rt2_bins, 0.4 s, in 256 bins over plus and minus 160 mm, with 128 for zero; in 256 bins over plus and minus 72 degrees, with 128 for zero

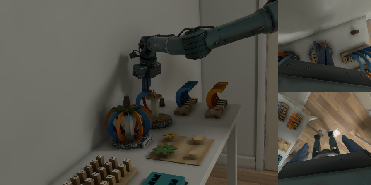R 345 -72 406, 0 0 -100, 0 -100 0, 110. L 542 504 136, 26 1 -97, 9 -100 1, 2. Base. Camera -688 1134 518, 87 -42 -27, -46 -89 -8

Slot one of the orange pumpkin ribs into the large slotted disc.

0 128 128 128 128 128 128 0 127 127 119 128 128 128 255 128 128 128
